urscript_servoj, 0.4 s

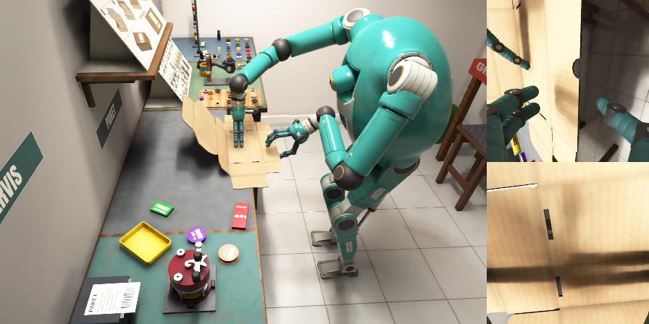R joints 74 35 -64 77 68 -82 -35, 526 -104 -3, 1 1 -100, -1 100 1, 126, tips 0 -102 125, 12 102 129, -12 102 129. L joints 39 22 -72 120 -22 -99 79, 377 23 10, 76 2 -65, -65 1 -76, 70, tips 0 44 145, 12 -43 146, -12 -42 146. Torso joints 454. Base. Camera 550 1109 838, -3 -77 -63, -100 4 0
servoj([1.2910, 0.6154, -1.1245, 1.3464, 1.1801, -1.4328, -0.6185]) # right
rq_move(0) # right
set_thumb([0.000, -0.102, 0.125]) # right
set_index([0.012, 0.102, 0.129]) # right
set_middle([-0.012, 0.102, 0.129]) # right
servoj([0.6840, 0.3897, -1.2527, 2.0942, -0.3788, -1.7334, 1.3797]) # left
rq_move(114) # left
set_thumb([0.000, 0.044, 0.145]) # left
set_index([0.012, -0.043, 0.146]) # left
set_middle([-0.012, -0.042, 0.146]) # left
set_torso([0.454])
set_base([0.000, 0.000, 0.0000])

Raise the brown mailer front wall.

servoj([1.2921, 0.6066, -1.1370, 1.3353, 1.1723, -1.4424, -0.6150]) # right
set_thumb([0.000, -0.100, 0.126]) # right
set_index([0.012, 0.098, 0.132]) # right
set_middle([-0.012, 0.101, 0.129]) # right
servoj([0.6850, 0.3899, -1.2491, 2.0874, -0.3742, -1.7225, 1.3799]) # left
rq_move(113) # left
